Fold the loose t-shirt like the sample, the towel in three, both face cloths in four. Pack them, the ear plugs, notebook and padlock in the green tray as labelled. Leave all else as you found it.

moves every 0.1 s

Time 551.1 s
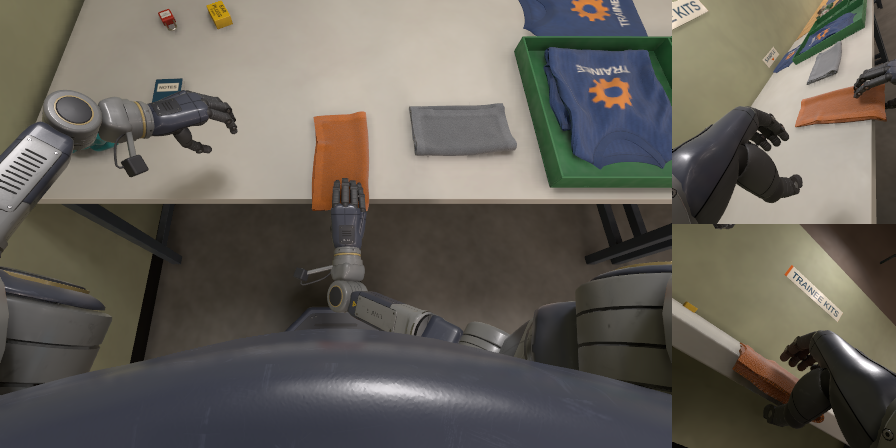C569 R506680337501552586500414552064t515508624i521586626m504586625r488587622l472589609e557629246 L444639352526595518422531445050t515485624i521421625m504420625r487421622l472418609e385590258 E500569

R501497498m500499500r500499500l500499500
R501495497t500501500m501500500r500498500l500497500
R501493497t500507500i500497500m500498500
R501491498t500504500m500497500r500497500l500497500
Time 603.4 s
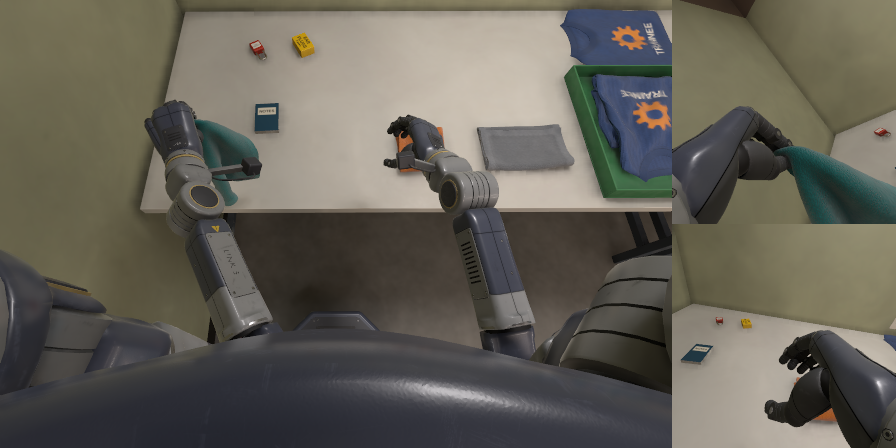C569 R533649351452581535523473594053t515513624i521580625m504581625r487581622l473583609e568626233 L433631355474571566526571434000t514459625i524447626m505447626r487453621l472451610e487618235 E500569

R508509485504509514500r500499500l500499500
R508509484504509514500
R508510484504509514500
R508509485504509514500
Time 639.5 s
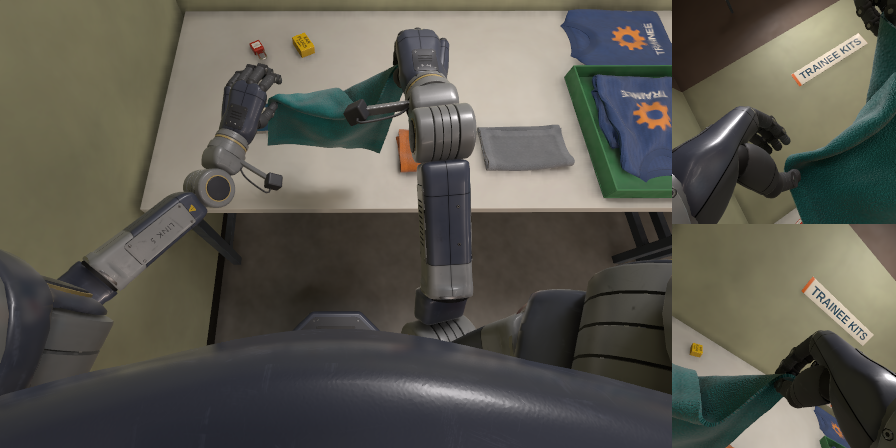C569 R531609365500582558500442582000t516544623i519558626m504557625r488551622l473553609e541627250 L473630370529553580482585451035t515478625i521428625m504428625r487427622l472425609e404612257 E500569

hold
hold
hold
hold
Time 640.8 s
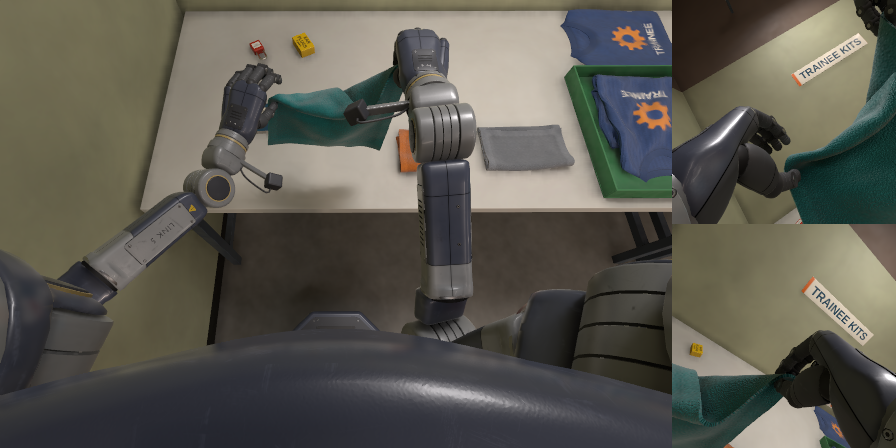C569 R531609365500582558500442582000t516544623i519558626m504557625r488551622l473553609e541627250 L473630370529553580482585451035t515478625i521428625m504428625r487427622l472425609e404612257 E500569

hold
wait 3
L498501495t500501500i500499500m500499500l500499500
L495503491t500503500i500497500m500497500r500498500l500497500
L492505486500500500500
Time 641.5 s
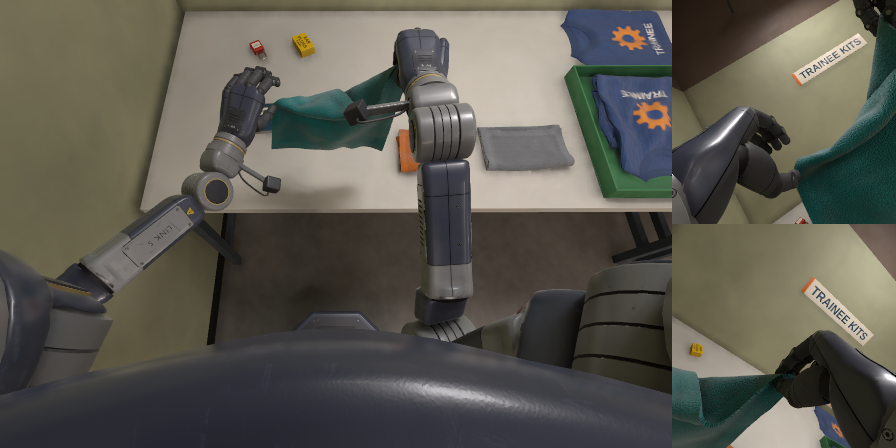C569 R531609365500582558500442582000t516544623i519558626m504557625r488551622l473553609e540627250 L471630368529553580482585451037t515479624i521427625m504427625r487426622l472424610e403611256 E500569

L491507483t500504500i500497500m500496500r500496500l500497500
L489507483
L489507482t500504500i500497500m500497500r500497500l500497500e490491490
L490508482r500498500e491492489
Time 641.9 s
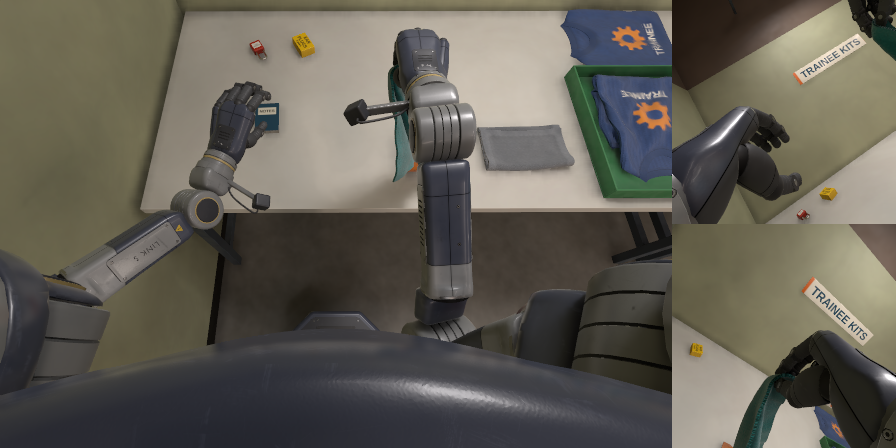C569 R531609365500582558500442582000t516544623i519558626m504557625r488551622l473553609e541627251 L467634361529553580482585451045t515483624i521424625m504423625r487422622l472421610e398607252 E500569

L490508483i500497500m500498500r500498500l500497500
L492506486
L495504490t500501500
L498502495
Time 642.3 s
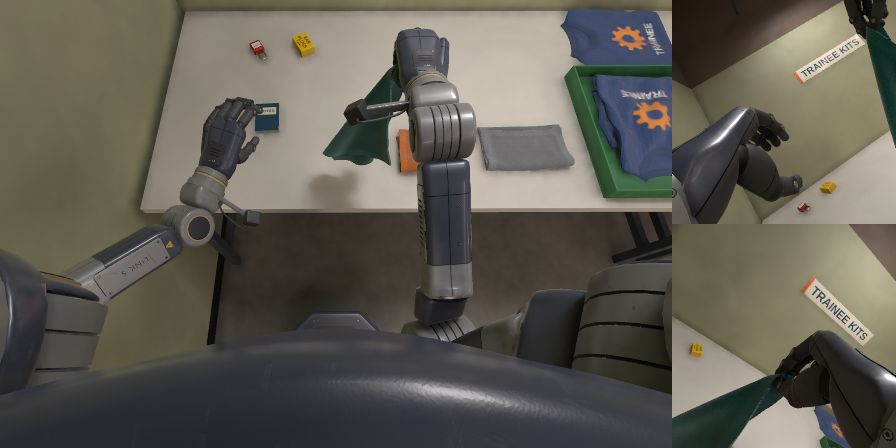C569 R531609365500582558500442582000t516544623i519558626m504557625r488551622l473553609e541627251 L463637356529553580482585451049t515485624i521421625m504421625r487421622l472418610e394604249 E500569

hold
hold
hold
hold
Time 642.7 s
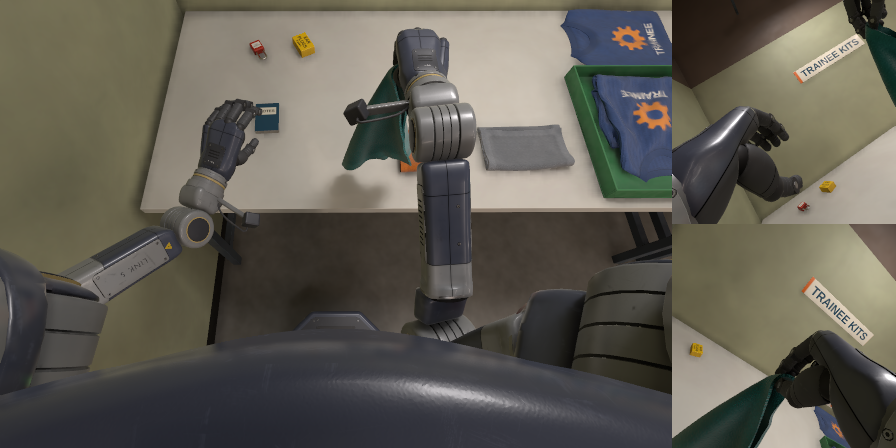C569 R531609365500582558500442582000t516544623i519558626m504557625r488551622l473553609e540627251 L463637355529553580482585450050t515486624i521421625m504421625r487421622l472418610e394604249 E500569

hold
hold
hold
hold
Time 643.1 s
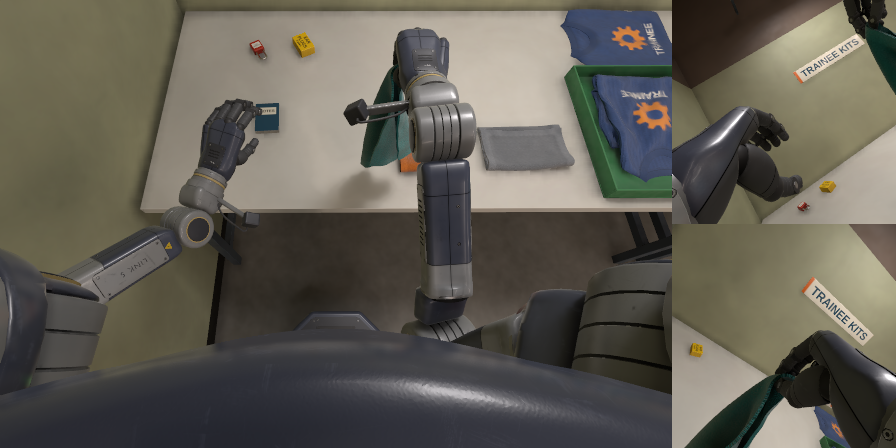C569 R531609365500582558500442582000t516544623i519558626m504557625r488551622l473553609e540627251 L463637355529553580482585450050t515486624i521421625m504421625r487421622l472418610e394604249 E500569

hold
hold
hold
hold
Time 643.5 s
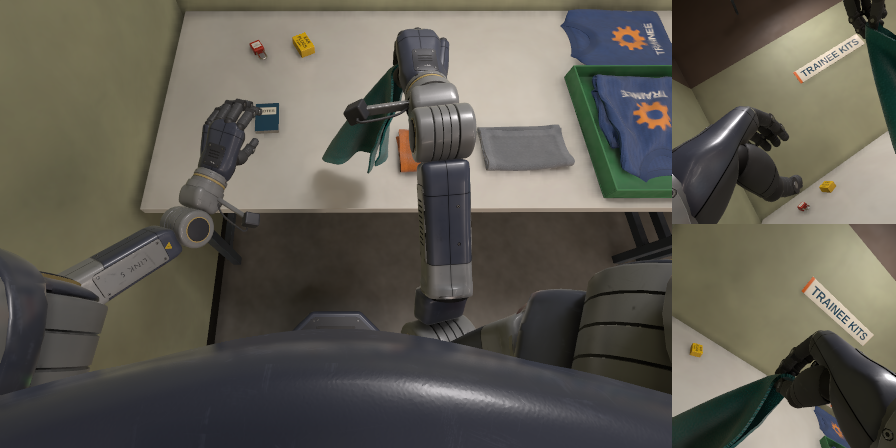C569 R531609365500582558500442582000t516544623i519558626m504557625r488551622l473553609e540627251 L463637355529553580482585450050t515486624i521421625m504421625r487421622l472418610e394604249 E500569

hold
hold
hold
hold
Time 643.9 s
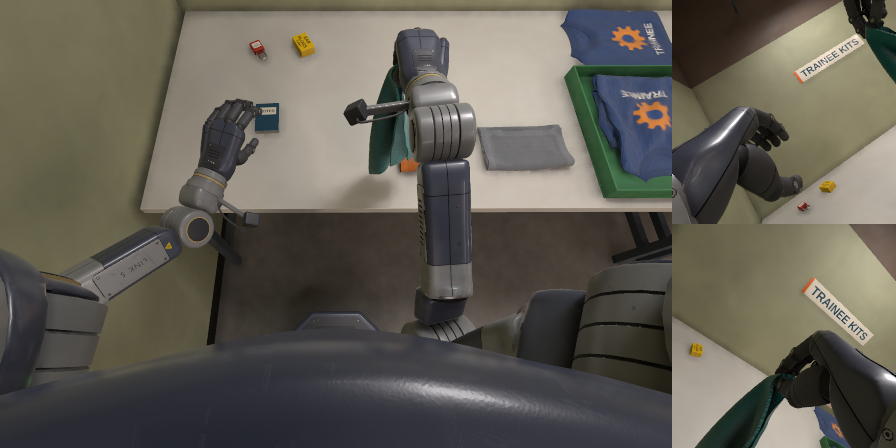C569 R531609365500582558500442582000t516544623i519558626m504557625r488551622l473553609e540627251 L463637355529553580482585450050t515486624i521421625m504421625r487421622l472418610e394604249 E500569

hold
hold
hold
hold
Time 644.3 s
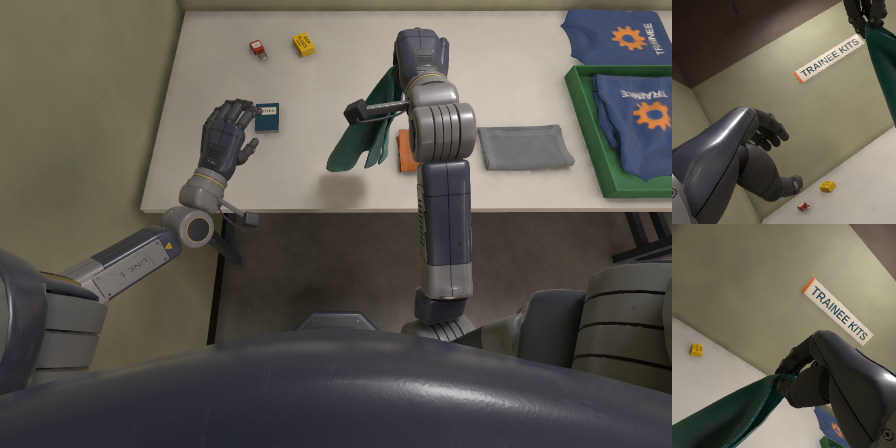C569 R531609365500582558500442582000t516544623i519558626m504557625r488551622l473553609e540627251 L463637355529553580482585450050t515486624i521421625m504421625r487421622l472418610e394604249 E500569

hold
hold
hold
hold
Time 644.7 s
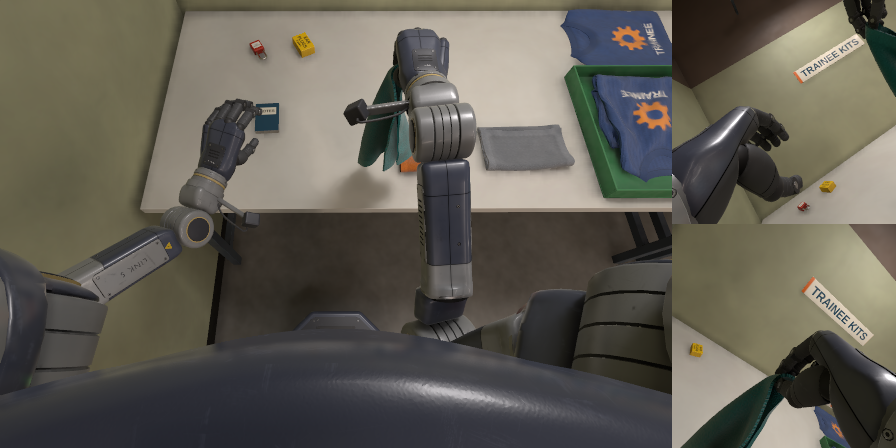C569 R531609365500582558500442582000t516544623i519558626m504557625r488551622l473553609e540627251 L463637355529553580482585450050t515486624i521421625m504421625r487421622l472418610e394604249 E500569

hold
hold
hold
hold
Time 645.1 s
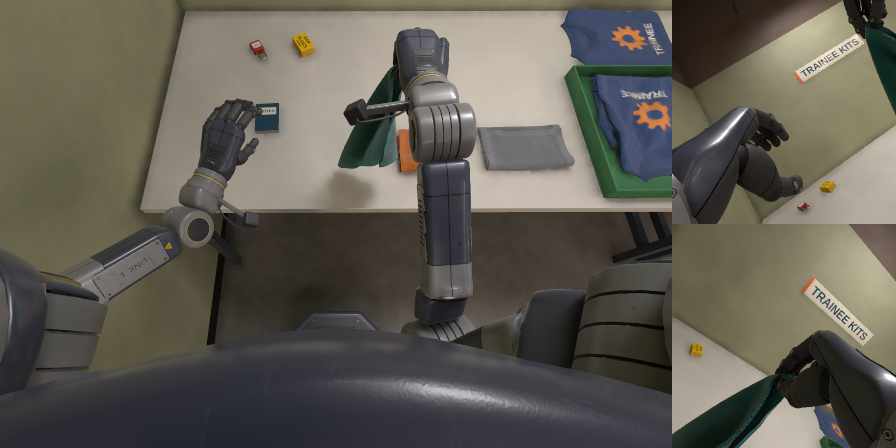C569 R531609365500582558500442582000t516544623i519558626m504557625r488551622l473553609e540627251 L463637355529553580482585450050t515486624i521421625m504421625r487421622l472418610e394604249 E500569

hold
hold
hold
hold
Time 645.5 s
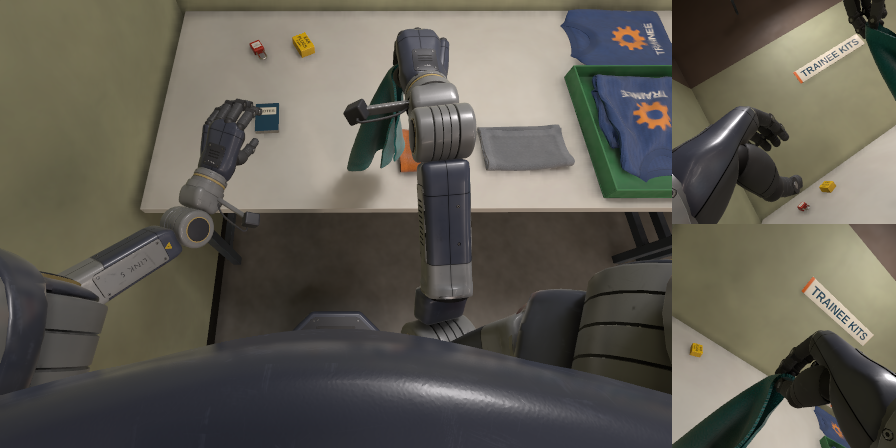C569 R531609365500582558500442582000t516544623i519558626m504557625r488551622l473553609e540627251 L463637355529553580482585450050t515486624i521421625m504421625r487421622l472418610e394604249 E500569

hold
hold
hold
hold
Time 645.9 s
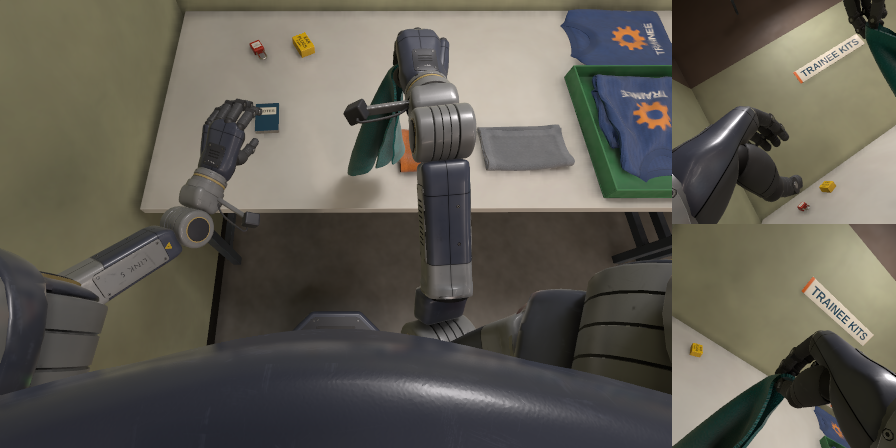C569 R531609365500582558500442582000t516544623i519558626m504557625r488551622l473553609e540627251 L463637355529553580482585450050t515486624i521421625m504421625r487421622l472418610e394604249 E500569

hold
hold
hold
hold
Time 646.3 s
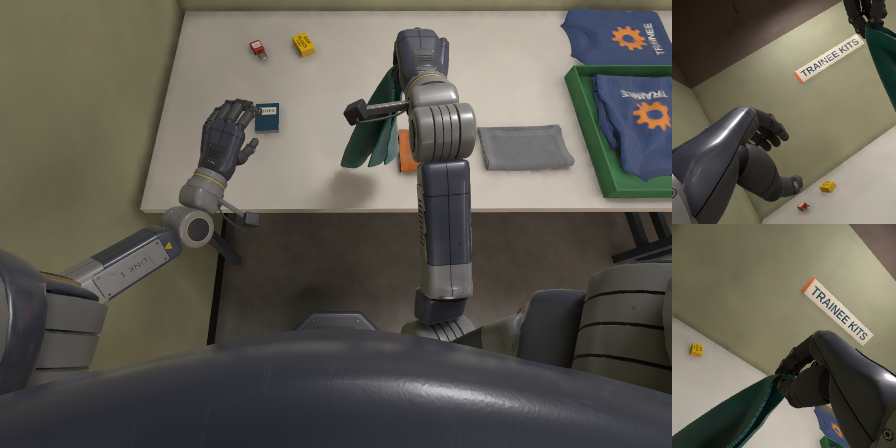C569 R531609365500582558500442582000t516544623i519558626m504557625r488551622l473553609e540627251 L463637355529553580482585450050t515486624i521421625m504421625r487421622l472418610e394604249 E500569

hold
hold
hold
hold
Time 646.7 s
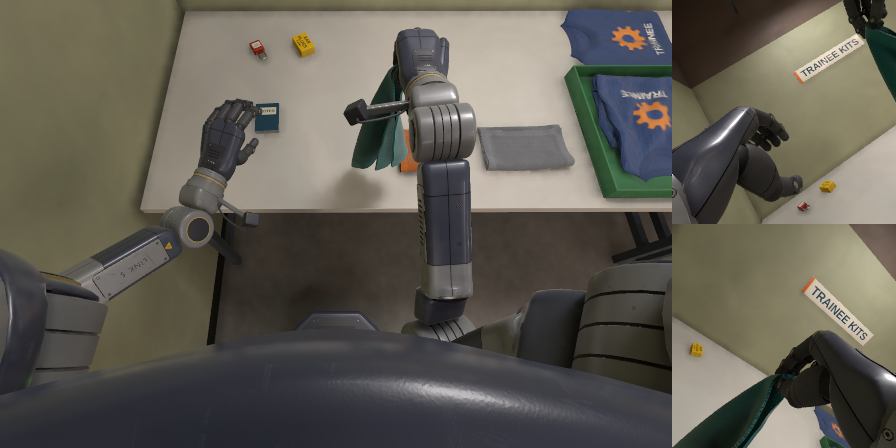C569 R531609365500582558500442582000t516544623i519558626m504557625r488551622l473553609e540627251 L463637355529553580482585450050t515486624i521421625m504421625r487421622l472418610e394604249 E500569

hold
hold
hold
hold
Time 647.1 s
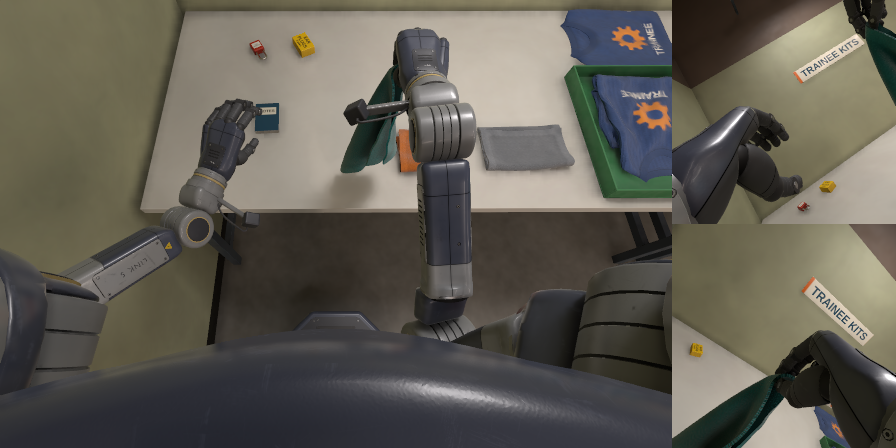C569 R531609365500582558500442582000t516544623i519558626m504557625r488551622l473553609e540627251 L463637355529553580482585450050t515486624i521421625m504421625r487421622l472418610e394604249 E500569

hold
hold
hold
hold
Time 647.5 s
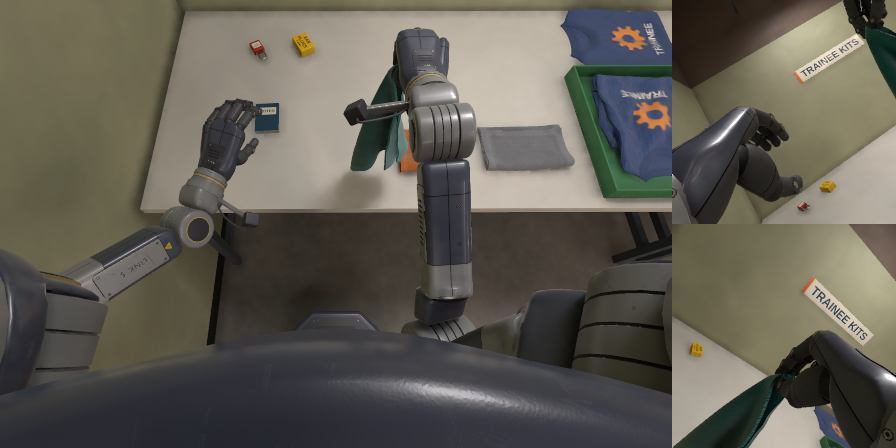C569 R531609365500582558500442582000t516544623i519558626m504557625r488551622l473553609e540627251 L463637355529553580482585450050t515486624i521421625m504421625r487421622l472418610e394604249 E500569

hold
hold
hold
hold
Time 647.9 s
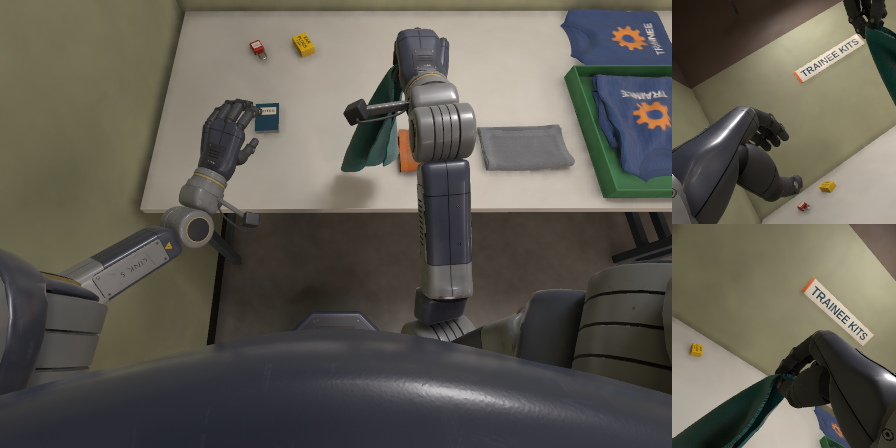C569 R531609365500582558500442582000t516544623i519558626m504557625r488551622l473553609e540627251 L463637355529553580482585450050t515486624i521421625m504421625r487421622l472418610e394604249 E500569

hold
hold
hold
hold
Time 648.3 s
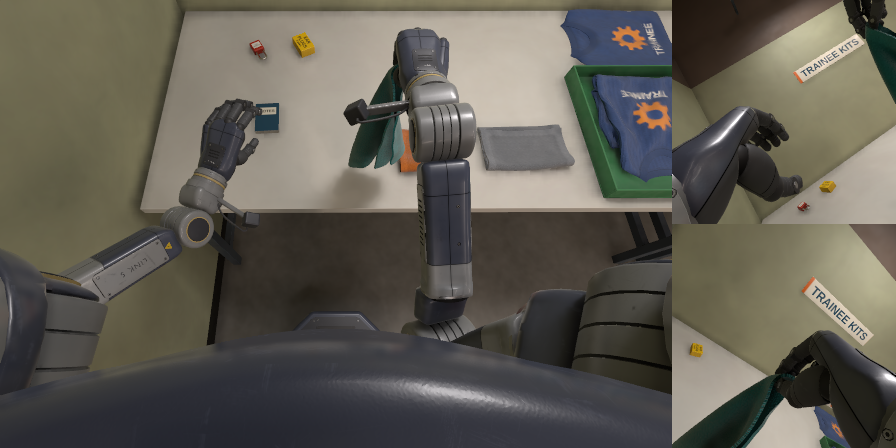C569 R531609365500582558500442582000t516544623i519558626m504557625r488551622l473553609e540627251 L463637355529553580482585450050t515486624i521421625m504421625r487421622l472418610e394604249 E500569

hold
hold
hold
hold
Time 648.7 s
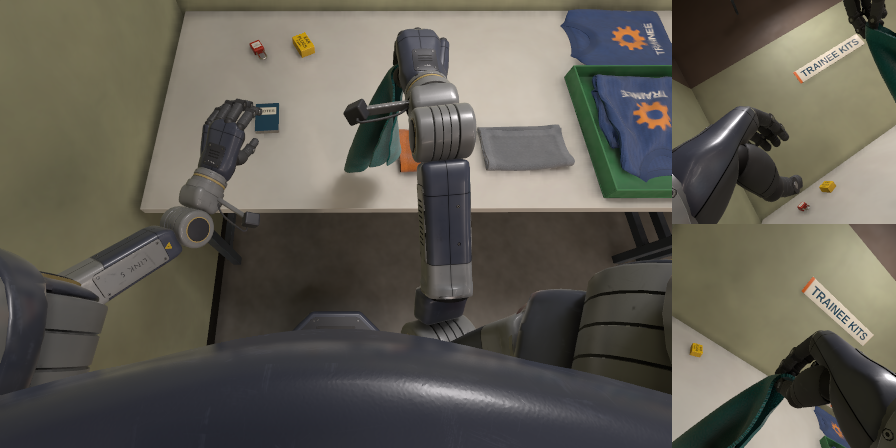C569 R531609365500582558500442582000t516544623i519558626m504557625r488551622l473553609e540627251 L463637355529553580482585450050t515486624i521421625m504421625r487421622l472418610e394604249 E500569

hold
hold
hold
hold
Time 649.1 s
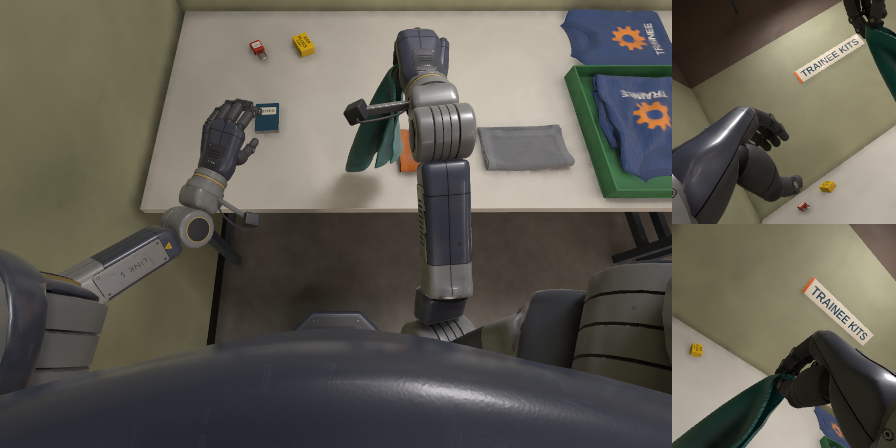C569 R531609365500582558500442582000t516544623i519558626m504557625r488551622l473553609e540627251 L463637355529553580482585450050t515486624i521421625m504421625r487421622l472418610e394604249 E500569

hold
hold
hold
hold
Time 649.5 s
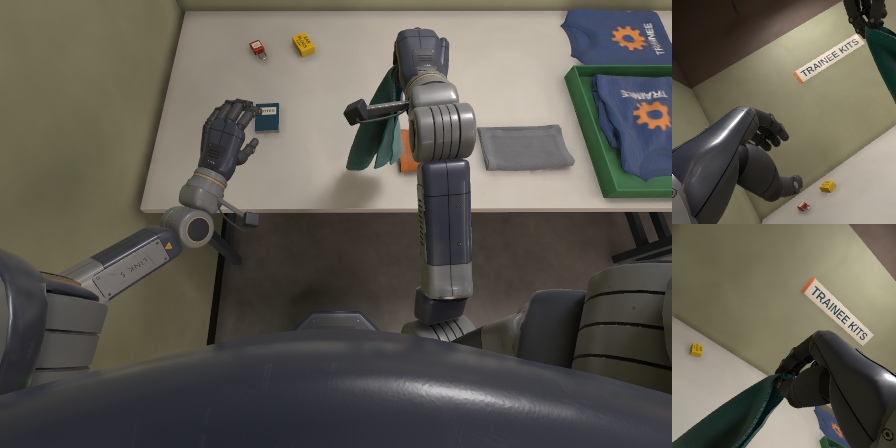C569 R531609365500582558500442582000t516544623i519558626m504557625r488551622l473553609e540627251 L463637355529553580482585450050t515486624i521421625m504421625r487421622l472418610e394604249 E500569

hold
hold
hold
hold
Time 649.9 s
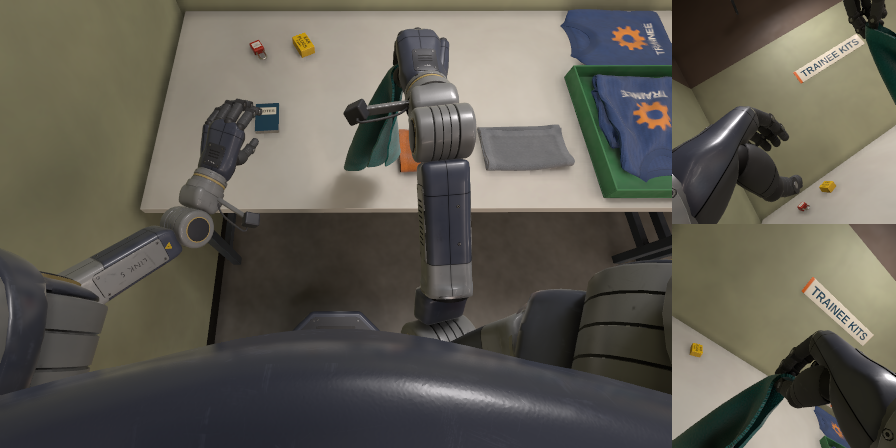C569 R531609365500582558500442582000t516544623i519558626m504557625r488551622l473553609e540627251 L463637355529553580482585450050t515486624i521421625m504421625r487421622l472418610e394604249 E500569

hold
hold
hold
L501501497497502502500
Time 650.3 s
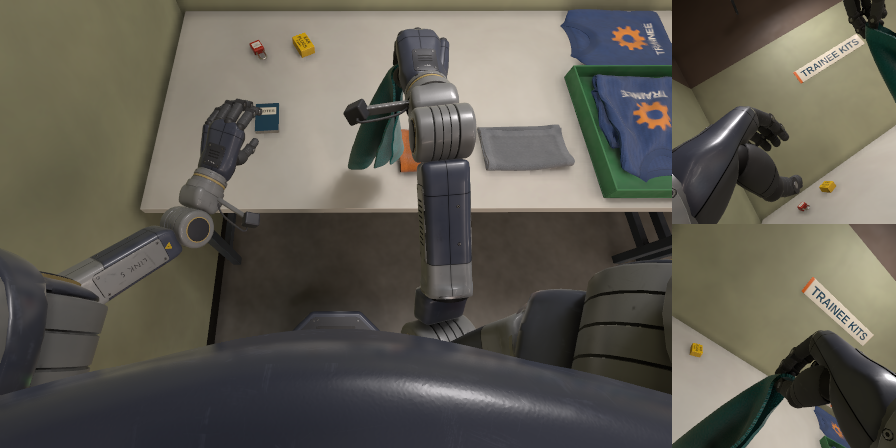C569 R531609365500582558500442582000t516544623i519558626m504557625r488551622l473553609e540627251 L463637355529553580482585450050t515486624i521421625m504421625r487421622l472418610e394604249 E500569

L501503496493504503500
L501505495490505505500
L503507494488507507500
L503508493487508507500e493490501
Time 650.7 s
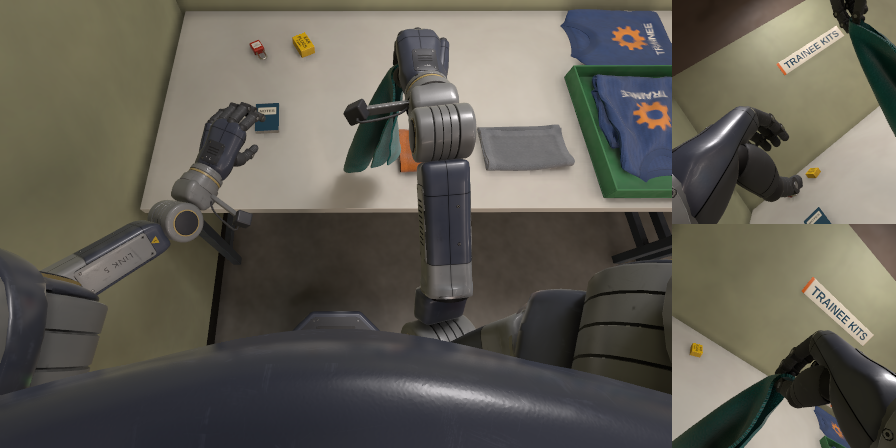C569 R531609365500582558500442582000t516544623i519558626m504557625r488551622l473553609e541627251 L463640353531566569471575441050t515486624i521421625m504421625r487421622l472418610e391599249 E500569

L503507494486508507500e496495499
L505507494486508507500e505507493
L506507494487508506500e522526482
L505505494489507503500e525527483
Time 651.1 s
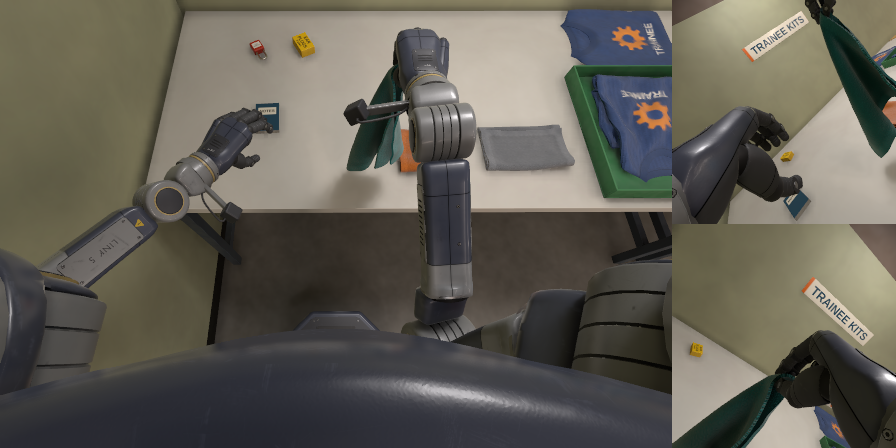C569 R531609365500582558500442582000t516544623i519558626m504557625r488551622l473553609e541627250 L465644350531581550456559432050t515486624i521421625m504421625r487421622l472418610e394603245 E500569

L503507494490503500500e514515494
L504507494493499493500e503503499
L504507494495494487500e501500496
L503508494497492486500e512509486
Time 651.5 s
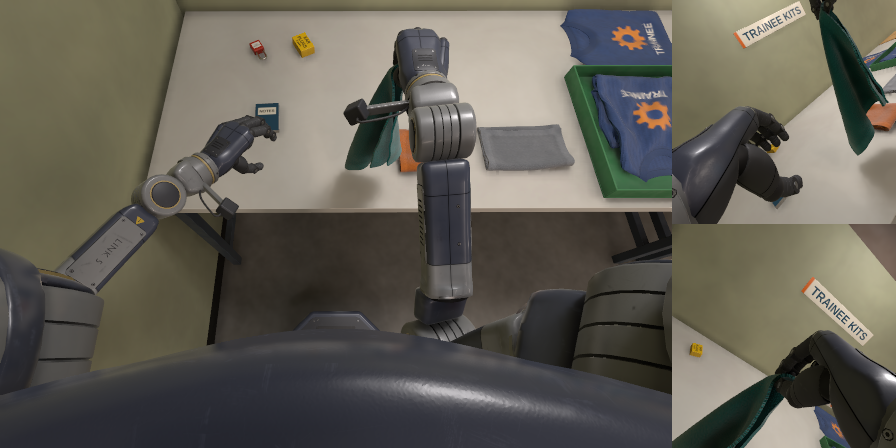C569 R531609365500582558500442582000t516544623i519558626m504557625r488551622l473553609e540627251 L466647348538583540462554425050t515486624i521421625m504421625r487421622l472418610e397607242 E500569

L504509493497492486500
L506507494497492485500e536524475
L508506494498492485500e524514485
L507505495498494488500e506502495
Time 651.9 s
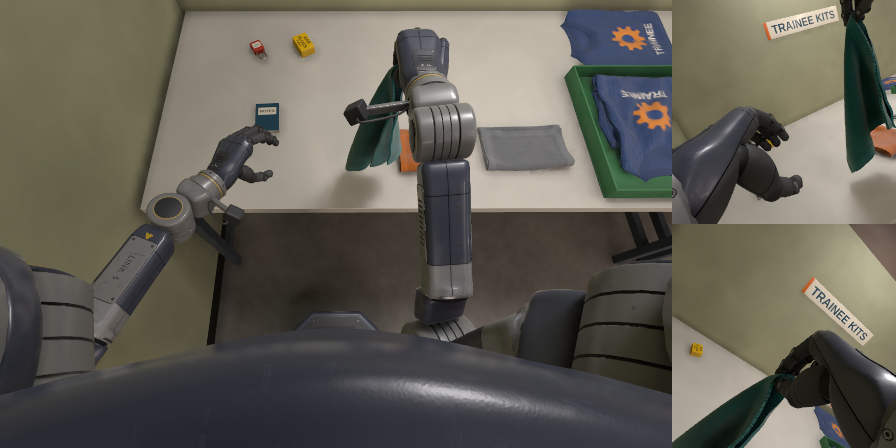C569 R531609365500582558500442582000t516544623i519558626m504557625r488551622l473553609e540627251 L469650346551574543485557419050t515486624i521421625m504421625r487421622l472418610e409615233 E500569

L504505496498495491500e497498500
L503505497498496492500e496498501
L504505496498496491500e497498501
L505504496499495491500e498499501
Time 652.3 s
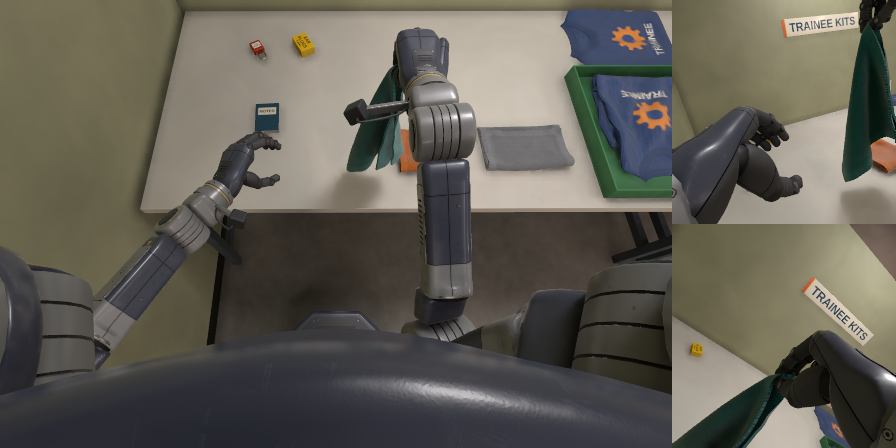C569 R531609365500582558500442582000t516544623i519558626m504557625r488551622l473553609e541627251 L471652345558568544499555417050t515486624i521421625m504421625r487421622l472418610e409614232 E500569

L506504495499495491500e498499502
L506504496498495491500e498500502
L507505496498494489500e500501502
L509506495497492486500e503502502
